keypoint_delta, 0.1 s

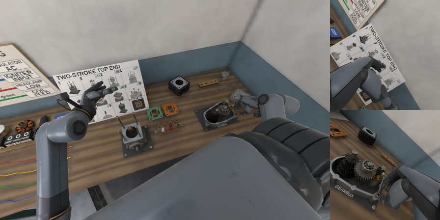R 424 591 387, 1 100 2, -27 -2 96, 21, tips 17 28 123, 25 66 125, 6 66 125, -13 40 67. L -240 382 367, 63 10 77, 74 -40 -55, 96, tips 17 13 122, 29 -106 123, 6 -107 125, -18 -107 121. Base. Camera 678, 0 83 55, 100 0 0

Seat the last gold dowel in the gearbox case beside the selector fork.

R498476496504503489492498529t500488500i501512500m500512500r500500500 L500500500 B500500500
